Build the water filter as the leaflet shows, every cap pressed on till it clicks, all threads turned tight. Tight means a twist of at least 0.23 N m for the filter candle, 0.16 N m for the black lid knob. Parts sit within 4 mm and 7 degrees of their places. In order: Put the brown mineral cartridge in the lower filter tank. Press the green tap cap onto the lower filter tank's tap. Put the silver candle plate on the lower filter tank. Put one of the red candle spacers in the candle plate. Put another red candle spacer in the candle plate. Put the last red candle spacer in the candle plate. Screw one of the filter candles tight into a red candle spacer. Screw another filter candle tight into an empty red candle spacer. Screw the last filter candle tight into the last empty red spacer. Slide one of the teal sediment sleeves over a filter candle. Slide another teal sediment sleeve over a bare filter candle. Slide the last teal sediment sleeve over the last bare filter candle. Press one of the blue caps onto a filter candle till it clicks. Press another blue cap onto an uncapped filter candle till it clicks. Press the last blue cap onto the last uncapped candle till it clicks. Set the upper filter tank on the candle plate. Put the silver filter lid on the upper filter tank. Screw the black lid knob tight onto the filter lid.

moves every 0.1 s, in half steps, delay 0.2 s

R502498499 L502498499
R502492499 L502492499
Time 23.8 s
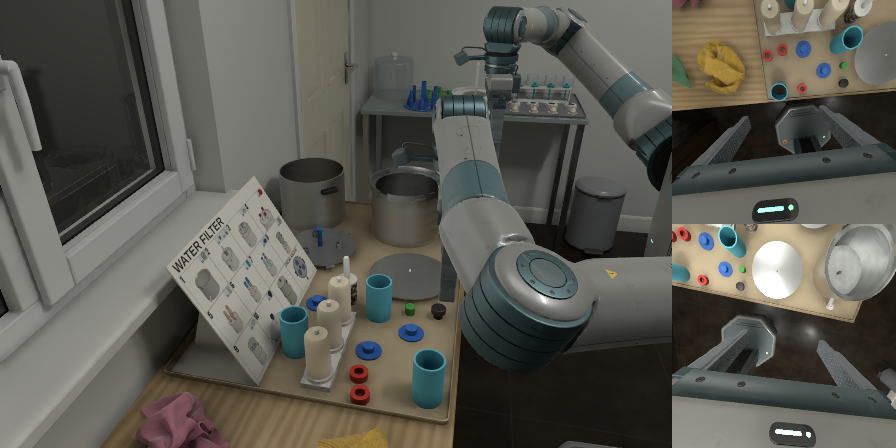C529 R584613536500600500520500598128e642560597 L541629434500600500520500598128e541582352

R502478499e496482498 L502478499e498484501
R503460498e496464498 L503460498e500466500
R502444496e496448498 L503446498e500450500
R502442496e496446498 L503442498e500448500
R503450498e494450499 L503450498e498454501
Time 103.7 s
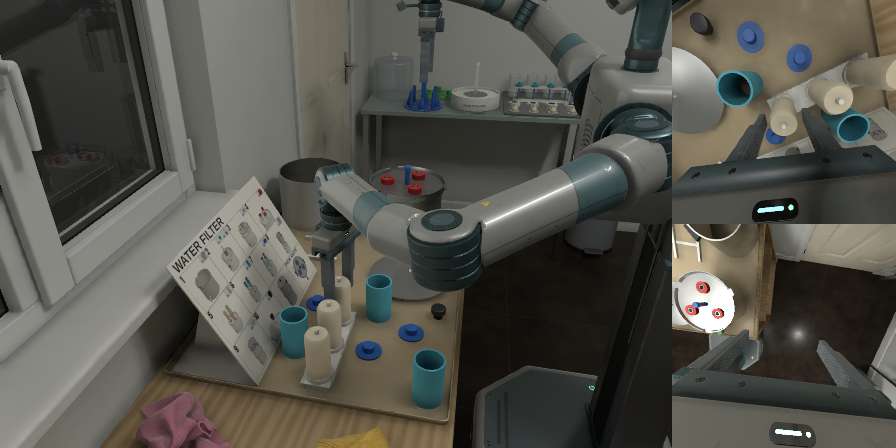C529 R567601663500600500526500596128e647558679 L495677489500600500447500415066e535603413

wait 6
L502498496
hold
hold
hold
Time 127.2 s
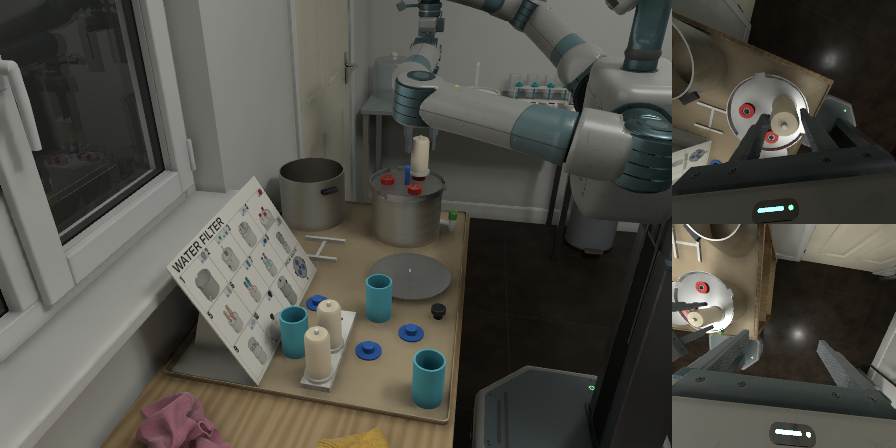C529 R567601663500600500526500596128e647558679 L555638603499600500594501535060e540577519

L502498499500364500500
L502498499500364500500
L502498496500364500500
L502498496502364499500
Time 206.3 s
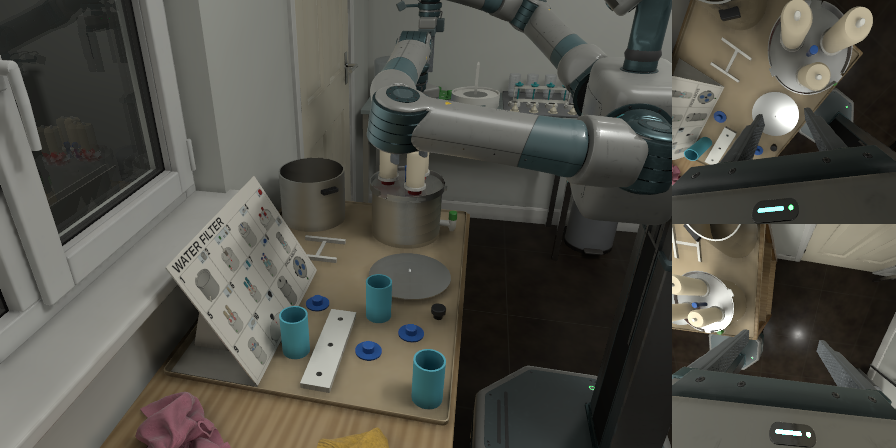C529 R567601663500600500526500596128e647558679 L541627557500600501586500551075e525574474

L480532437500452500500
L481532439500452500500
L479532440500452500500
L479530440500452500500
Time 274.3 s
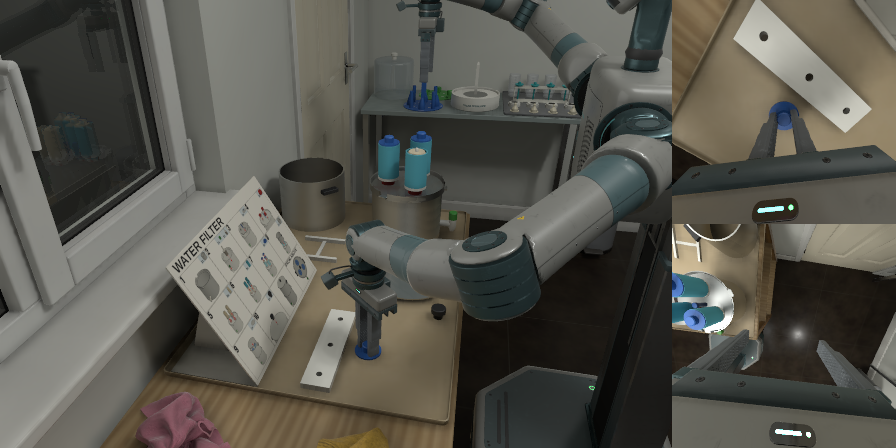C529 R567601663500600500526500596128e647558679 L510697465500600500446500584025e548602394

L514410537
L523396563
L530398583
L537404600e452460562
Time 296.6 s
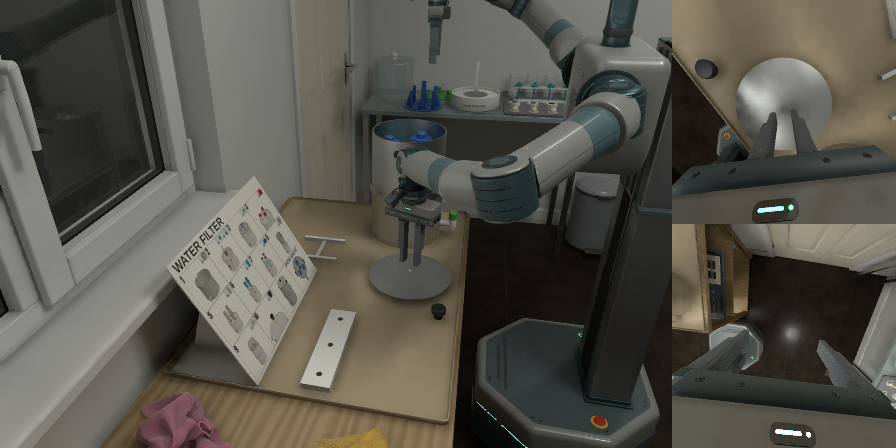C529 R584601726500600500526500596128e664558742 L541686532500600500419500558026e568599453

L502526499
L502520499
hold
hold
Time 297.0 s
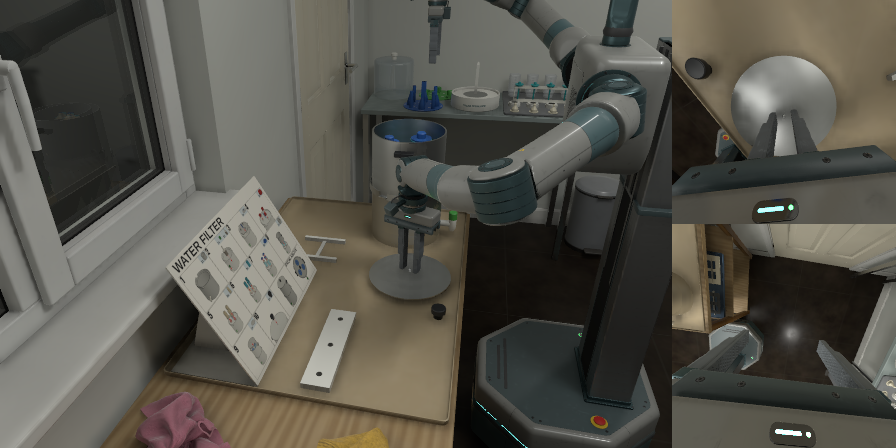C529 R584601726500600500526500596128e664558742 L541691532500600500419500558026e568600454

hold
L502498499500500500474
hold
hold
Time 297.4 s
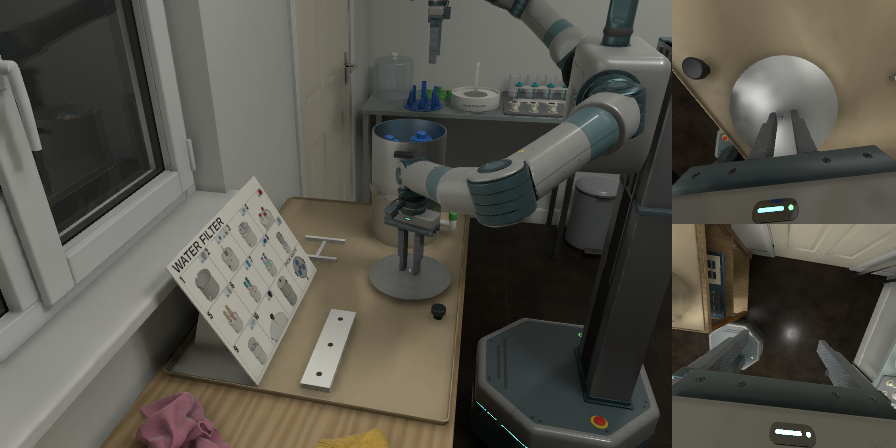C529 R584601726500600500526500596128e664558742 L541692532500600500419500558024e568601454

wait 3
L502484499
L502466499
L502432499
L502404499
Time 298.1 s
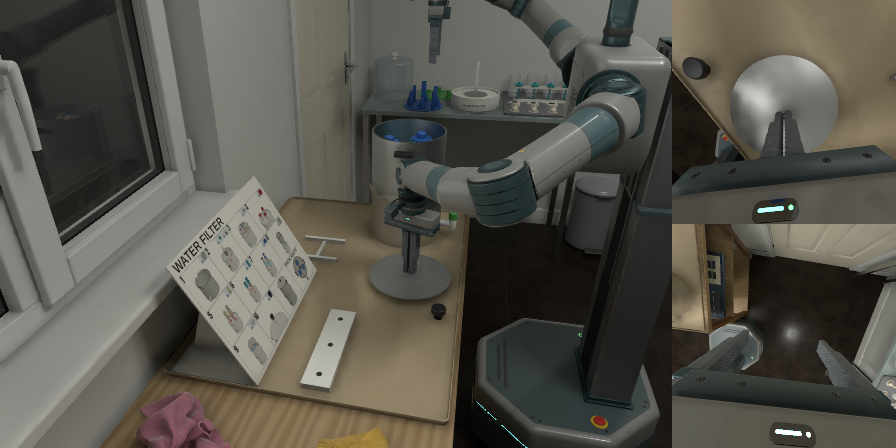C529 R584601726500600500526500596128e664558742 L541692532500600500419500558005e568601454

L502378499
L502364499e502440493
L502358499
L503358500
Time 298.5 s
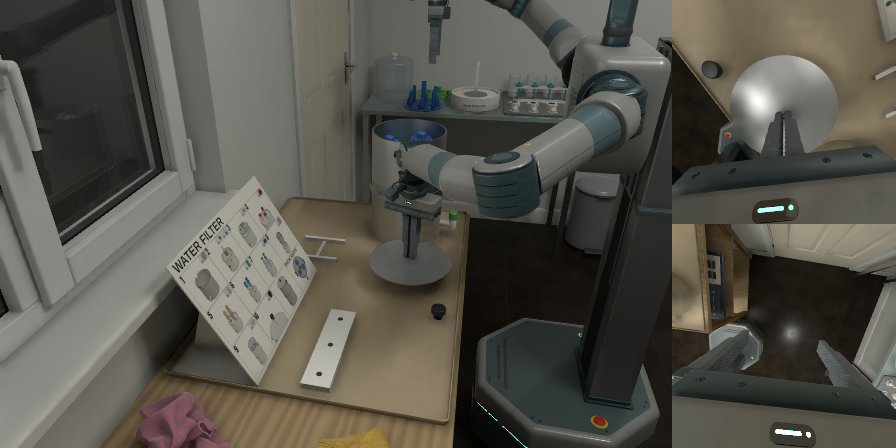C529 R584601726500600500526500596128e664558742 L541679532500600500419500558005e569596453

L503358500
L503358500
L502358499e499442506
L502358499e497442510
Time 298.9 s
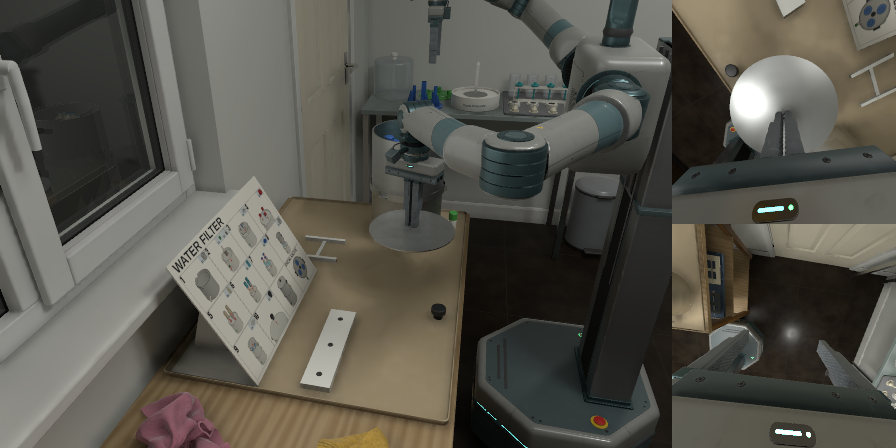C529 R584601726500600500526500596128e664558742 L541656532500600500419500558005e570586451

L501358502e495440514
L503360508e491438522
L505366529e481436535
L507376552e467434558
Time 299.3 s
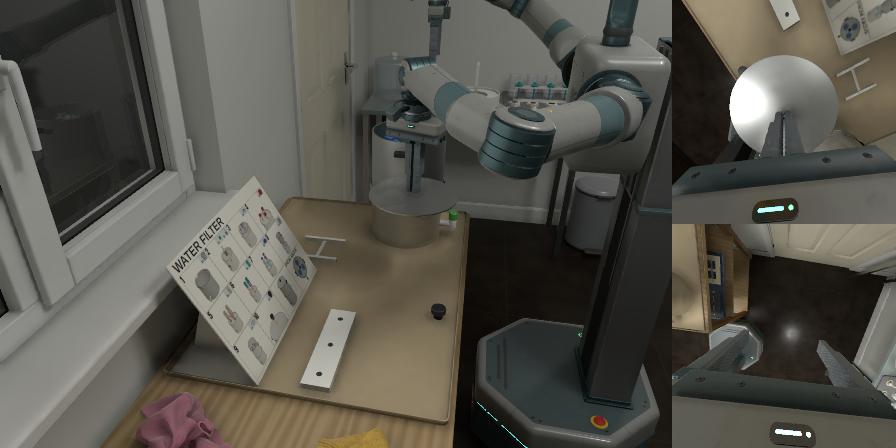C529 R584601726500600500526500596128e664558742 L541632532500600500419500558005e570576452

L509394581e455434577
L511412603e449434594
L511434617
L513448626
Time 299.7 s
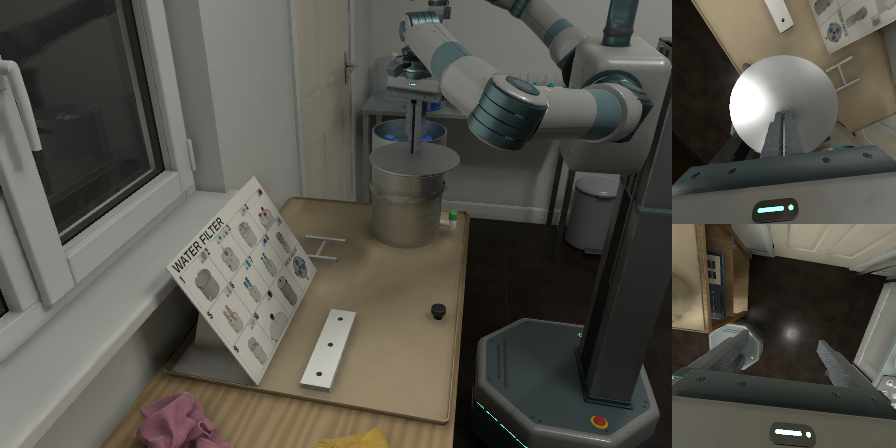C529 R584601726500600500526500596128e664558742 L541612539500600500419500558005e565565460

L515462632
L515472635
L516484636e460466626
L515494635e466472624
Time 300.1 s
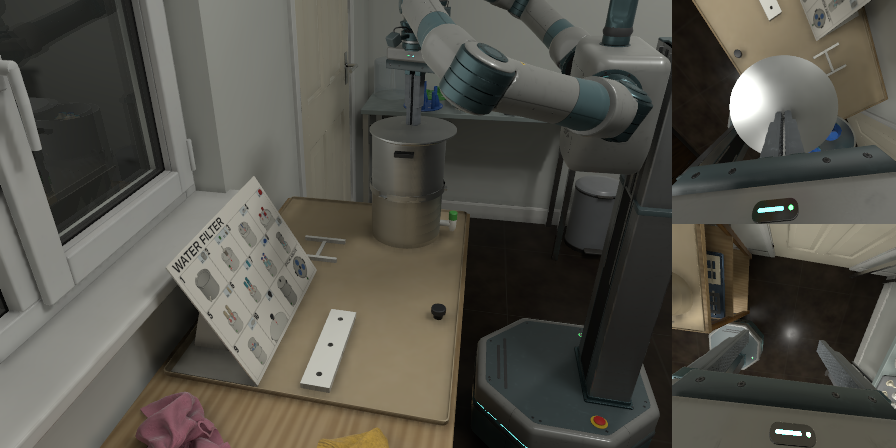C529 R584601726500600500526500596128e664558742 L543602559500600499419500558005e557556478

L513510626e471484617
L512526611e475498605
L509544581
L506552551
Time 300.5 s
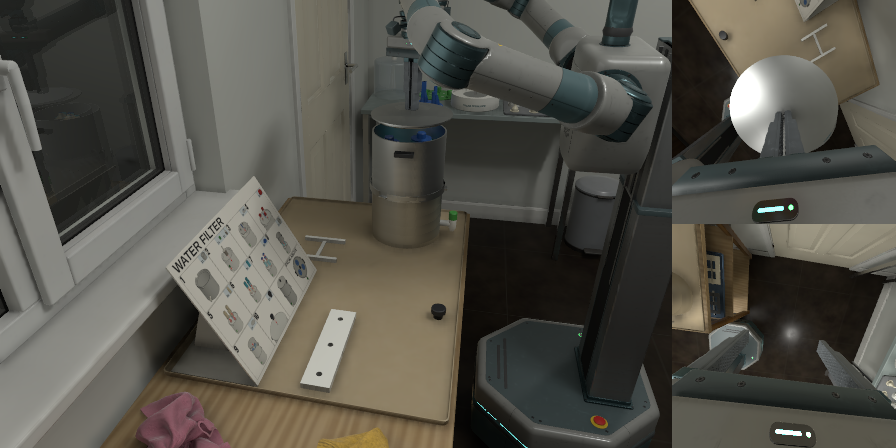C529 R584601726500600500526500596128e664558742 L545601582500600499419501558005e551551499

L503548523
L503536508
L503518500
hold
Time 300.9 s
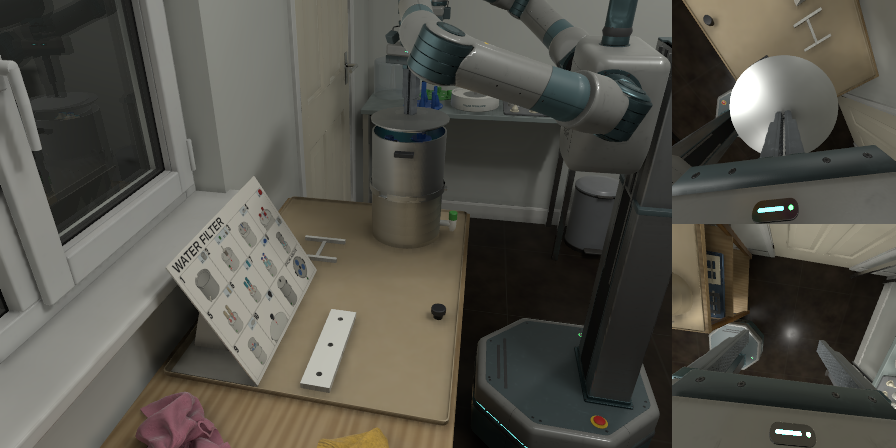C529 R584601726500600500526500596128e664558742 L546609593500600500419500558005e548554509

hold
hold
hold
hold
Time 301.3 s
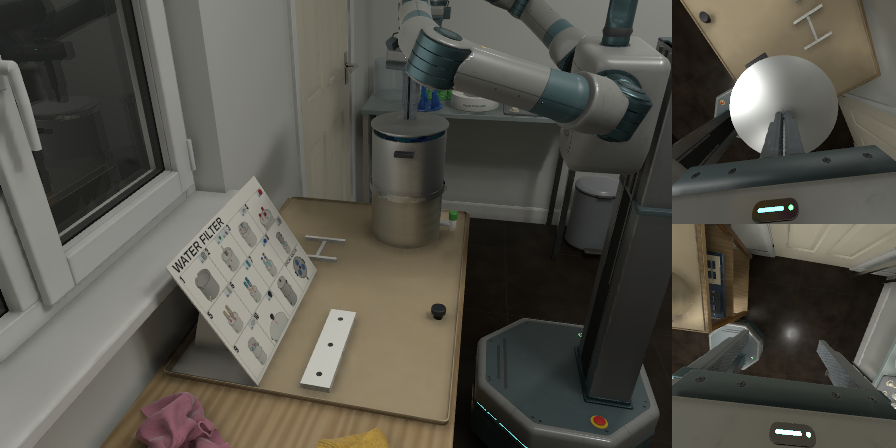C529 R584601726500600500526500596128e664558742 L546612594500600500419500558005e547555509

hold
L502498496
L499500496
L498504494
L498508494
L499510496
L500510497
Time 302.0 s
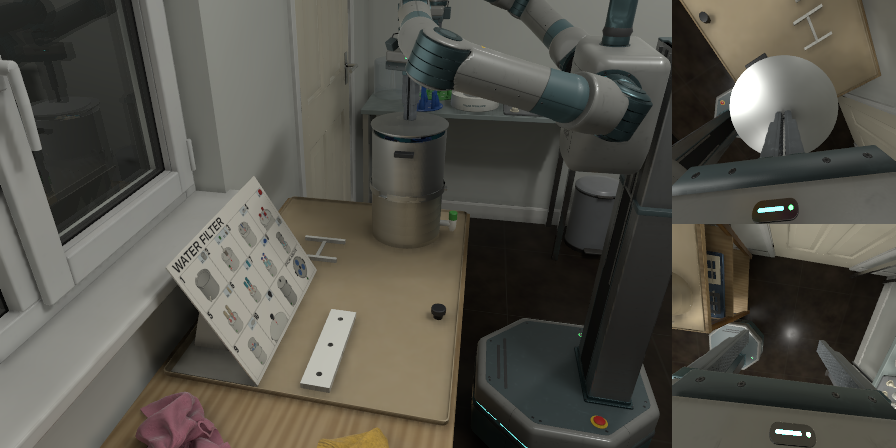C529 R584601726500600500526500596128e664558742 L546612594500600500419500558005e547555509

L500510497
L502512496
L502512496
hold
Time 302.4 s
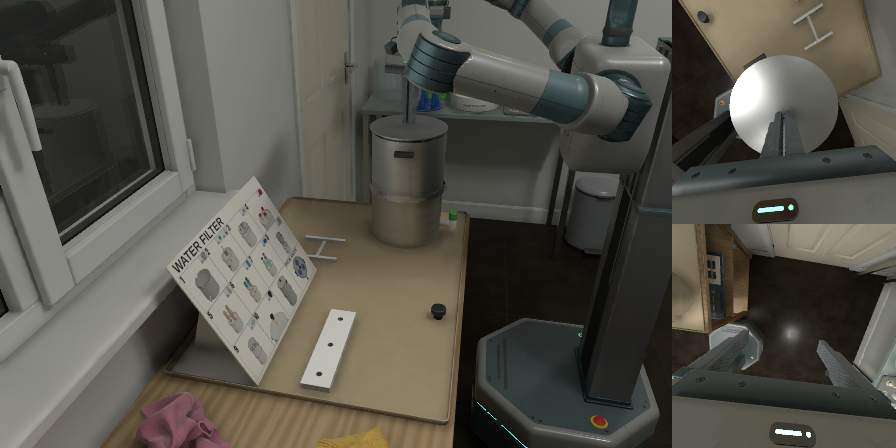C529 R584601726500600500526500596128e664558742 L545614593500600500419500558005e546557509

hold
hold
L503500498500500500513
hold
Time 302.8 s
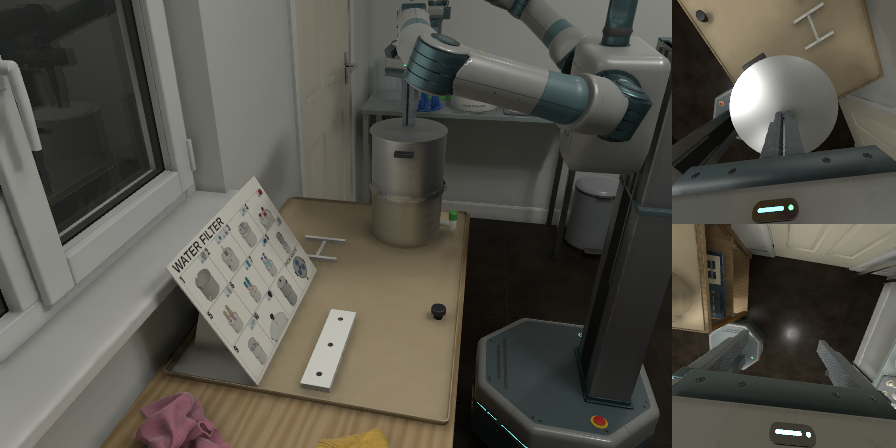C529 R584601726500600500526500596128e664558742 L545616593500600500419500558005e546558509

hold
hold
L500496497
L501484494
L501468492
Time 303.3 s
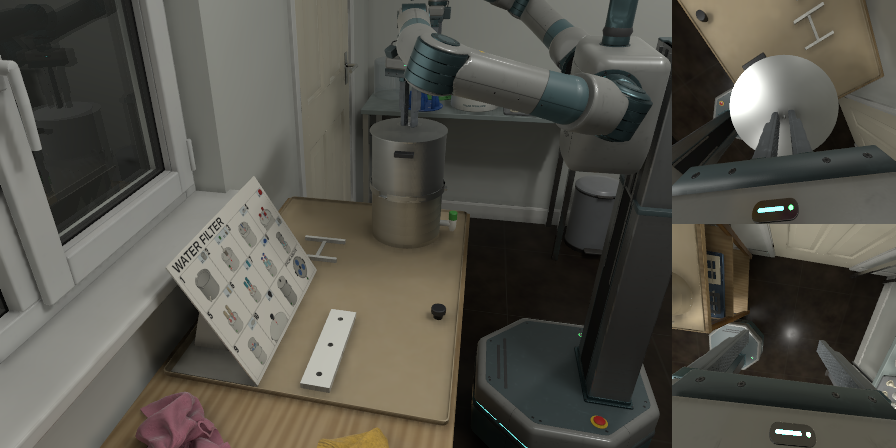C529 R584601726500600500526500596128e664558742 L545616593500600500419500558018e546558509

L503450475501496502500
L506442455501490502500
L507454424500480500500
L509480397500472500532e527492407
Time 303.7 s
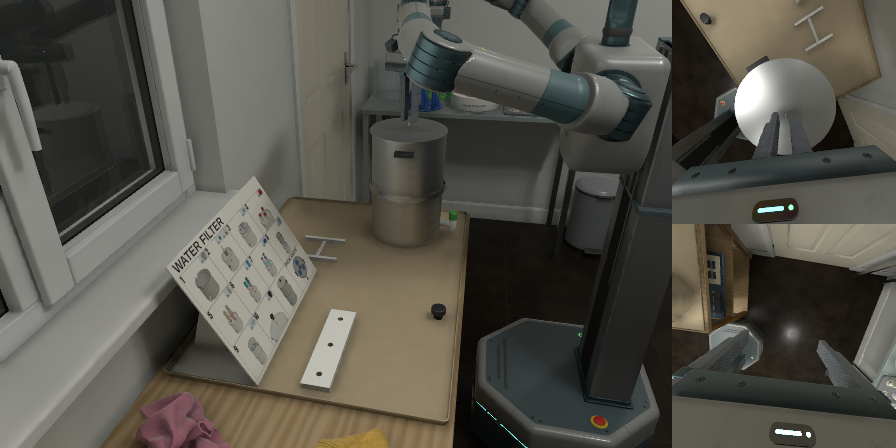C529 R584601726500600500526500596128e664558742 L545611591500600500418500557018e547556508

L508510376500458500500e533506385
L511532366500448500500
L511548366500442500500
L512558367499440498500
